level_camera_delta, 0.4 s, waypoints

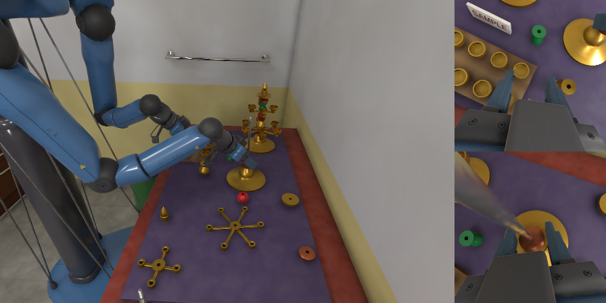R 84 502 729, 56 74 37, 55 0 -84, 47. L -110 491 836, 65 74 17, 25 1 -97, 51. Base. Camera 596, 1 54 84, 100 -2 0

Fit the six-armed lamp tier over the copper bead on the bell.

R500500498500500500504 L500500500 B500500500
